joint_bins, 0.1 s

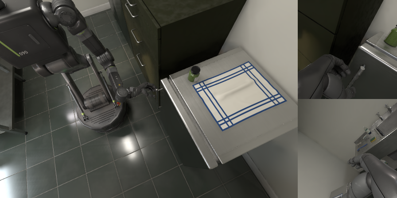R joints 73 47 -24 128 -112 65 -58, 412 -93 1370, 19 98 -6, 98 -20 -7, 96, tips 15 -12 123, 21 106 124, 4 106 125, -13 107 122, -28 104 102. L joints 2 11 1 89 -53 -92 160, 367 499 764, 52 66 -54, 79 -61 0, 32, tips 15 -23 124, 21 -70 125, 4 -70 125, -12 -70 122, -28 -72 109. Torso joints 318. Camera 765 356 1587, -41 10 -91, 39 92 -8

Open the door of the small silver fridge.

128 128 128 128 128 128 128 255 128 128 128 128 128 128 128 128 128 128 128 128 128 128 128 132 129 129 120 129 132 130 66 128 128 128 128 129 128 128 129 128 128 129 128 128 129 128 128
